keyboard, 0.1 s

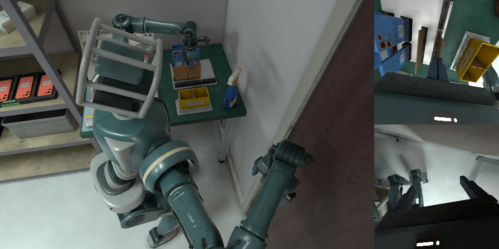R 229 746 290, 0 100 0, 54 0 -84, 110. L -6 869 991, 0 100 0, 15 0 -99, 1. Base. Camera 1739, -2 81 58, 100 3 0

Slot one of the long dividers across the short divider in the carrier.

L> d2 r19 s10 x1
